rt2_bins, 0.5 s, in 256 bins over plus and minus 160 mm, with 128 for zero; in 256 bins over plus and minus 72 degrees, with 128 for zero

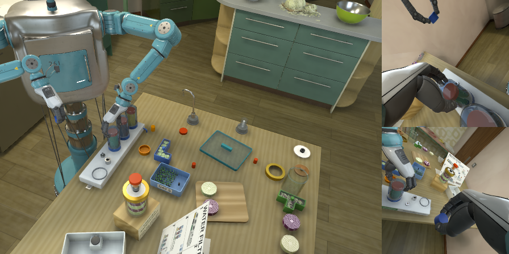R 376 -78 279, 0 0 -100, 96 28 0, 22, tips 15 25 124, 21 63 125, 4 63 125. L 390 125 153, 0 0 -100, -49 87 0, 51, tips 13 -15 124, 21 -82 125, 4 -81 125. Base. Camera 1391 -49 1146, -63 36 -69, 42 90 9

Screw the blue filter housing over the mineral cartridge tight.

0 128 128 128 128 128 128 235 128 128 128 128 128 128 128 128 128 129 129 129 128 128 106 160 129 128 129 128 128 128 128 128 128 128 128 128
